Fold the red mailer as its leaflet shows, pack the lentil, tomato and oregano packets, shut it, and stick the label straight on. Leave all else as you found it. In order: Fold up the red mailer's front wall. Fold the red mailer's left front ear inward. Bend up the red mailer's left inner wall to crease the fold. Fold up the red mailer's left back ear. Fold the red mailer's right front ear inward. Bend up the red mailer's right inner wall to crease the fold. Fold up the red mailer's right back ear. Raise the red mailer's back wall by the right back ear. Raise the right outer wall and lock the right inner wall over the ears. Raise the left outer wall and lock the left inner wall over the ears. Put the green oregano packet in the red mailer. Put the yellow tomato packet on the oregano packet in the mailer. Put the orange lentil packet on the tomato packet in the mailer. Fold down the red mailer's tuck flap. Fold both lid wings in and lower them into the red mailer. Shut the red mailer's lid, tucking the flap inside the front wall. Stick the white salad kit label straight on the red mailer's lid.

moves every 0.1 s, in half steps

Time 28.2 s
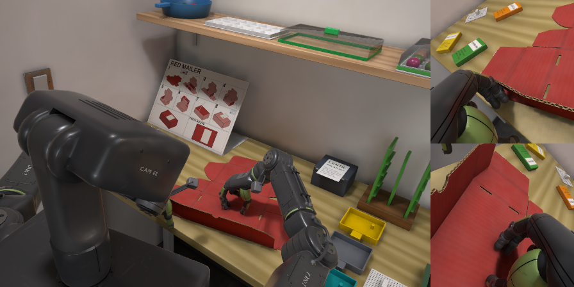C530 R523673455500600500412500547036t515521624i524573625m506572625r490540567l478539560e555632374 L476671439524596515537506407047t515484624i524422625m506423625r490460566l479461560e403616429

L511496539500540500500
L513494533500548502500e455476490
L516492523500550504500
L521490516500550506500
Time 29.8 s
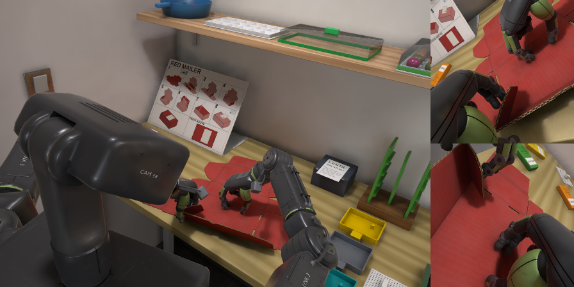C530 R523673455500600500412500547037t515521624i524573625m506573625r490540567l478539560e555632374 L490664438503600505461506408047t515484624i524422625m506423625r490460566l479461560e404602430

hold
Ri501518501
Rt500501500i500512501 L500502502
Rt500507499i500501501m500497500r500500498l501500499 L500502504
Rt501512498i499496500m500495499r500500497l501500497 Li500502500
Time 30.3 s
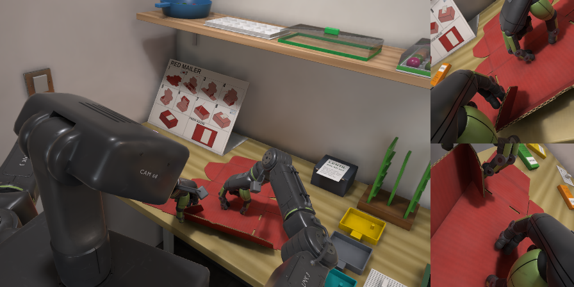C530 R523674455501600500412501547036t515521624i524572624m506572625r490540566l479539559e555632374 L490664438504600505461506408047t515484624i524422625m506423625r490460566l479461560e404603430

Rt501516497i499495500m500494499
Rt501514497i499496500r500500497l501500497
Rt501506499m500499500r500500497l501501497 L500502500i499501500
Rt500496501i500501502m500502501
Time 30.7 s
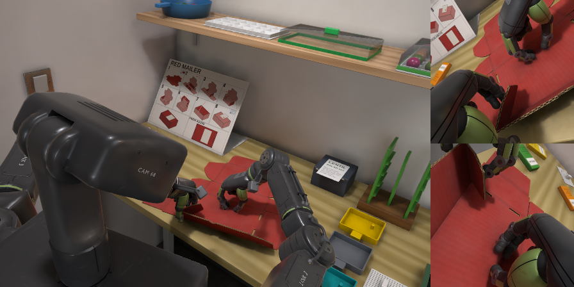C530 R522674456501600500412501547017t516534622i523566623m506566623r490540562l479539555e554632374 L489664438504600505462506408046t515484624i523423625m506423625r490460566l479461560e404603429

Rt499486503i501507503m500507502r500500502l500500503 Lt500499500
Rt499484503i501508503m500508502l500500503 Lt500495500m500504500
Rt499483502i501509502m500509502 L504498500i501500500
Rt499484502i501510503m500507502r500500502l500500502 Lt500495500m500504500
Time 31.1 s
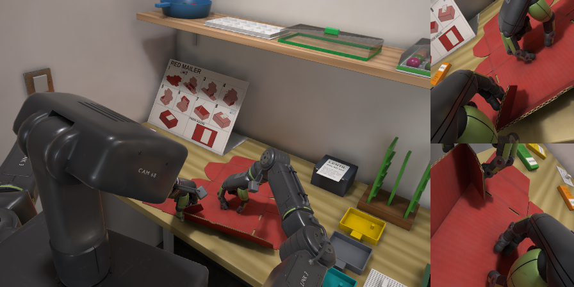C530 R522674456501600500412501547030t515525623i523568624m506571624r490540564l479540558e554632374 L489664438504600505462506408041t515480624i523423625m506426625r490460566l479461560e404603430

Rt499485501i501510502m500506502 L506498502500502502500t500496500m500504500
Rt499488501i501511502m500506502 L508500503t500496500m500504500
Ri501511502 L508500503t500496500m500504500
Ri501511502 L508500503t500496500m500504500
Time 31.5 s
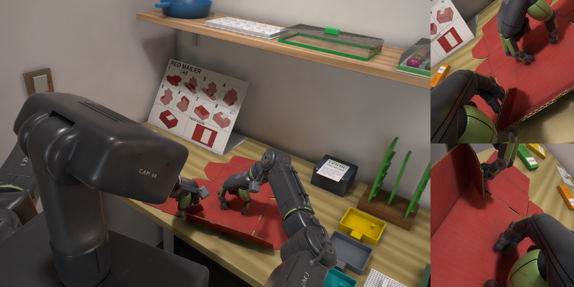C530 R523674455501600500412501547042t515515624i523570624m506573625r490540566l479539559e555632374 L490664439503600505461506408034t515476624i524423625m506431625r490460566l479461560e405603430

Rt500498501i501511502m500504502 L506498502t500496500m500504500
Rt500500501i501512502 L506498502t500496500m500504500
Rt500501501 L506498502t500496500m500504500
Rt500502500i501513502 L508500503t500501500m500504500
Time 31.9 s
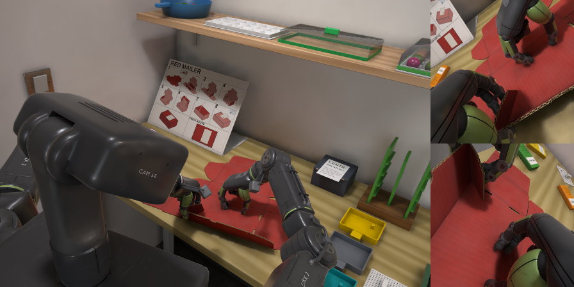C530 R523673455501600500412501547042t515516625i524571625m506574625r490540566l479539559e555632374 L491664439503600505461506408028t515472625i524422625m506435625r490460566l479461560e406603430

Rt500502500m500503502 L508500505m500504500
Rt500503500 L506500504m500504500
Rt500504500i501513502m500502502 L506500504t500499500m500499500
Rt500505500 L506500502t501492498i499503499m500501499r500500499l500500499
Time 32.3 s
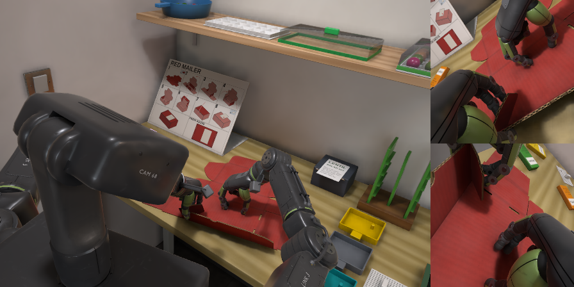C530 R523673455501600500412501547041t515517625i524571625m506575625r490540566l479539559e555632374 L493664439503600505461506408029t515474625i524422625m506438625r490460566l479461560e407603430

Rt500505499i501513502m500501502 L506500502t501489498i499505500m500502499r500500497l501500497
Rt500506499i501514502m500500502 L506498504t501491498m500504499
L506498504500500502500i500503500m500505498r500500497
Rt500501499 Li500502500m500506498r500500497l501500497
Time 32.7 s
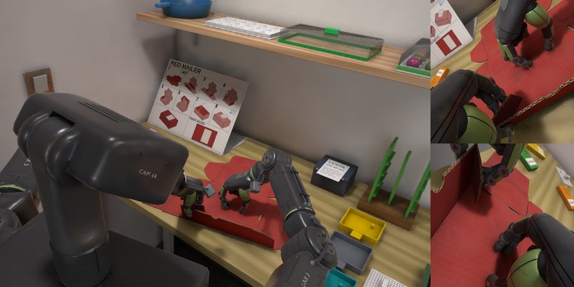C530 R523673455500600501412500547035t515522624i524570626m506574626r490540566l479539559e555632374 L494664440502600505461506408020t514468623i523427625m506439625r490460563l479461557e408603430

Rt500499500m500500501
Ri501516501 Li500501500r500500497
Lt501495499i500501499r500500497l500500498
Ri502517501 Ll500500498
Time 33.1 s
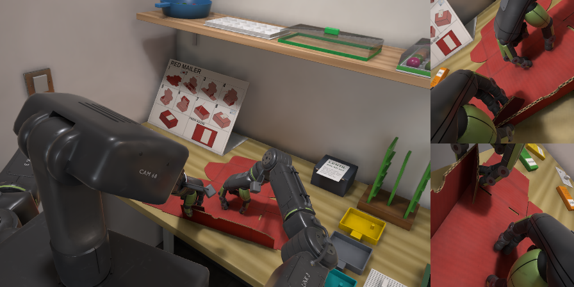C530 R523673455500600501412500547036t515521624i524570625m506574626r490540566l479539559e555632373 L494664440502600505461506408017t514468623i523429625m506441624r490460559l479461554e408602430

Rm499499501 Li500501500m500503499r500499498
Lr500499498l500499498
Ri501518501 Lt502496499
Lt502495499i500501500m500504499r499499499
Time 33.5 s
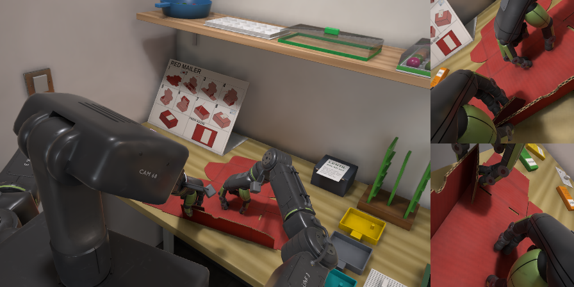C530 R523673455500600501412500547036t515521624i523571625m506574626r490540566l479539559e555632373 L494664440502600505461506408016t514467623i523430625m506442624r491460557l479460552e408602430

Rm500498500 Ll500499499
Ri502519500 Lr499499499
Lt502495499i500501500m500504499r500498499
Ll500499500
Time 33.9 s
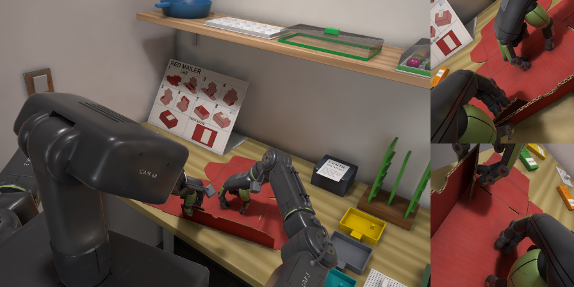C530 R523673455501600501412500547039t515521624i524575625m507574625r490540566l479539559e555632374 L494664440502600505461506408014t515466623i523430625m506443624r490458556l478459551e408602430

Rm499497501 Li500501500
Ri501514501 Li500501500l500499500
Ri501513501 Lt501498500m500501500
Ri501512501 Lt500501500i500499500m500499500l500501500
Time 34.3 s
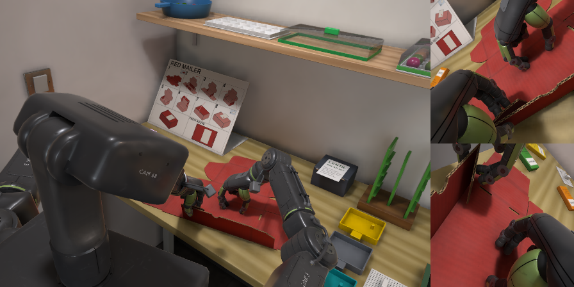C530 R523673455501600501411500547039t515521624i524576625m506573625r490540566l479539559e555632374 L494664440502600505461506408013t515466623i523431625m506443625r490457556l478458551e408602430

Ri501511501 Lt500503500i500496500m500497500
Ri501510502m500497501 Lt500505500i500494500m500495500
L500500500t500513500i500489500m500482500r500501502l500500501
Ri501509502m500497500 Lt501515500i500494500m500480500r500501504l501501503
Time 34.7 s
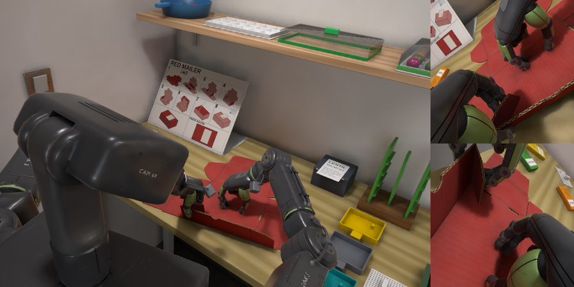C530 R523673456500600501411500547038t515521624i524575626m506572626r490540566l479539559e555632374 L494664440502600505461506408032t514474624i523423625m507432625r490458557l478459552e408602430

Lt501511501i501499501m500483500l501501506
Ri501509501 Lt500504500m500496500r500501506l501501505
Ri501508501m500501500 Lm500502500
Ri501507501 Lt500499500m500504500r500501505l500500502
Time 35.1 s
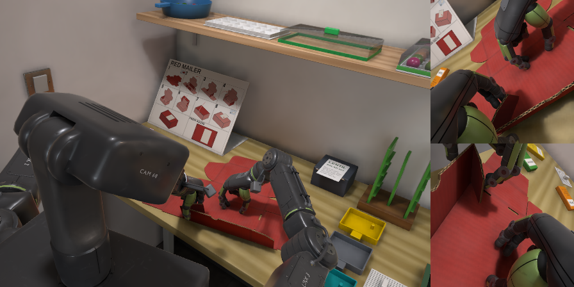C530 R523673455499600500412499547037t515521624i524576626m506571626r490540566l479539559e555632374 L494664440502600505461506408043t515481624i524424626m506423625r490459563l479460557e408602430

Ri500506501m500502500 Lr500501503l500500502
Ri500505501 L498500498r500500502
L498498496r500500501
Ri500504501 Li500501499l501500501
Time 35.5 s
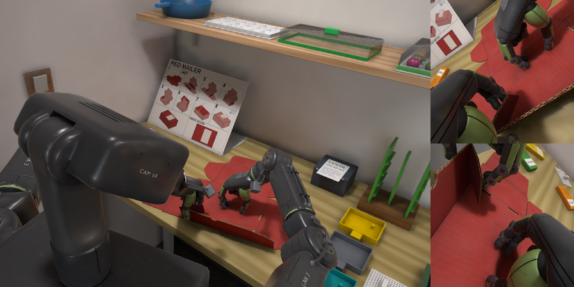C530 R523673456499600500412499547038t515521624i524576626m506572626r490540566l479539559e555632374 L493663439502600505461506408042t515481624i524424626m506425625r490460566l478460559e408602430

Ri500503501 L496498498
L492498499500500498500i500500499
Ri500502501 L486498503
L479502506498500496500
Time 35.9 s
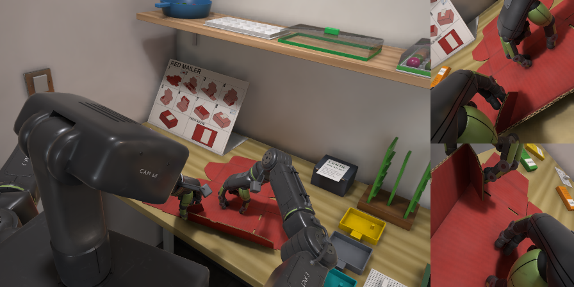C530 R523673456499600500412499547039t515520624i524575626m506572626r490540566l479539559e555632374 L492663439503600505461506408042t515481624i524424625m506425625r490460566l479461559e406602430

Ri500502501 L475502512497498492500
Ri500501501 L471502516495496488500
L466502521493490483500
Rt501502500 L462502527494484479500e439514483
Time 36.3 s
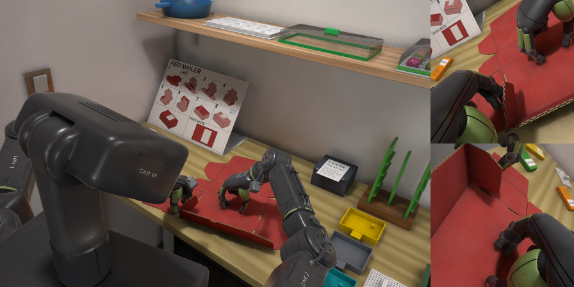C530 R522673456499600500412499547038t515520624i524574626m506572626r490540566l479539559e555632374 L486664442512599502465506407042t515481624i524424625m506425625r490460566l479461559e395605428

Ri499501501 L455498531495484482500e437508479
L449494532497488486500i500501500e434504477
Ri499501500 L449488536507506490500
R508536495 L453484542517528493500
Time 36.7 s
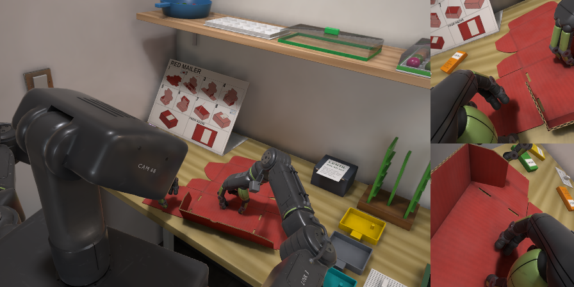C530 R522673456500600500412500547037t515521624i523573625m506572625r490540566l479539559e554632374 L475662451524597504468511406042t515481624i524424625m506425625r490460566l479461559e381606423

L456484545525550494500
Rt499500500i500500501 L460478551529562494500
L471484544524552496500
L486492529516534495500
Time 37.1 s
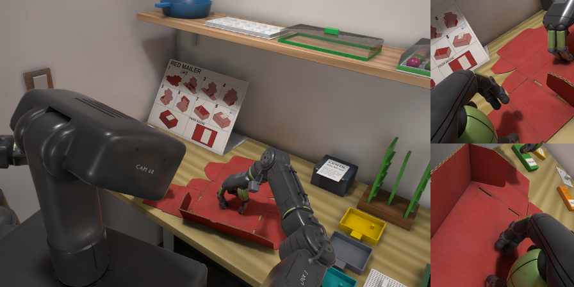C530 R522673456500600500412500547037t515521624i523573625m506572625r490540566l479539559e554632374 L467658460530595510439527426042t515481624i524424625m506425625r490460566l479461559e366607414

L494498520510522495500e489490489
L497500518508518495500e494484494
Rm500501500 L495500516508518495500
Ri501500501 L495500516508518497500
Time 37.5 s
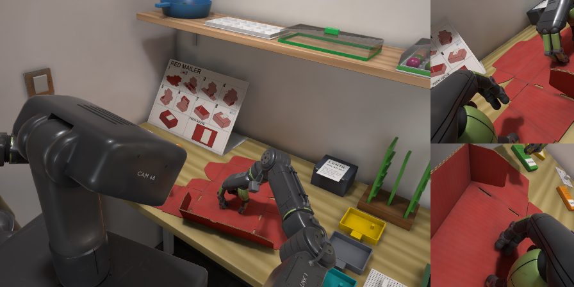C530 R522673456500600500412500547037t515521624i523573625m506572625r490540566l479539559e555633374 L466658464536593512430535438042t515481624i524424625m506425625r490460566l479461559e365604412

L495502516506518496500
L497502518506518496500
Ri500500501 L497502518508516495500
L497504516508516495500
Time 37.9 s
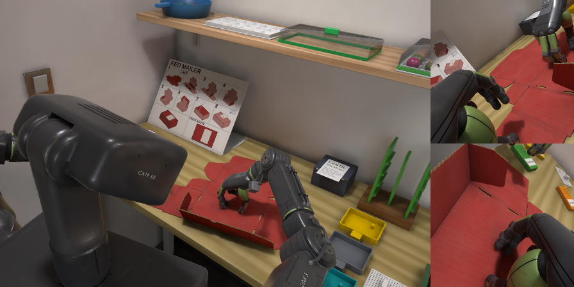C530 R522673456500600500412500547037t515521624i524573625m506573625r490540566l479539559e555633374 L464658468541590513424542451042t515481624i524424625m506425625r490460566l479461559e365603412

Rt499500500 L495506516506518494500
Ri500499501 L495504516506518494500
L497504516506518494500
L499502516508516495500
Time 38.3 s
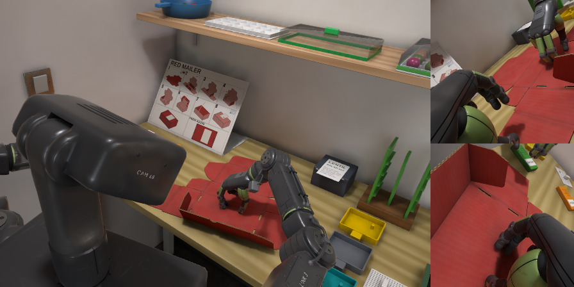C530 R522673456500600500412500547037t515521624i524572626m506573625r490540566l479539559e555633374 L463659472546588511420547463042t515481624i524424625m506425625r490460566l479461559e364615412

L499504516508516495500
L497504518508518495500
Rt499501500 L494514528511526493500
L493524536515534489500e545566520
